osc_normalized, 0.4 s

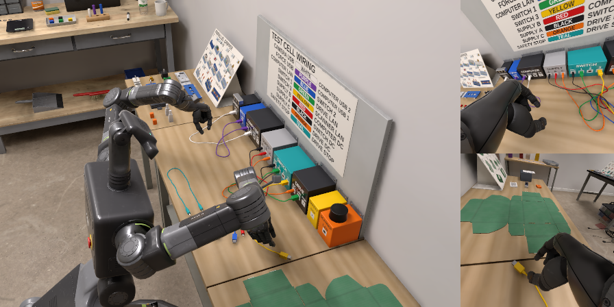R 495 -161 76, 40 -21 -89, -46 -89 1, 14, tips 15 26 125, 15 67 126, 6 43 74, -10 40 66, -22 39 60. L 420 317 240, 13 -22 -97, -87 -50 0, 12, tips 14 -28 124, 15 -66 126, 7 -43 74, -10 -40 66, -21 -39 59. Base. Camera 5 -1066 1183, 28 75 -59, 94 -35 0

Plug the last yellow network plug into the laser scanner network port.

[0.041, 0.015, -0.013, 0.011, 0.001, -0.418, 0.73, 0.000, 0.000, 0.000, 0.000, 0.000, 0.000, 0.000, 0.000, 0.000, 0.000, 0.000, 0.000, 0.000, 0.000, 0.000, 0.001, -0.002, 0.000, 0.000, 0.000, 0.000, 0.76, 0.000, 0.000, 0.000, 0.000, 0.000, 0.000, 0.000, 0.000, 0.000, 0.000, 0.000, 0.000, 0.000, 0.000, 0.000, 0.000, 0.000, 0.000]
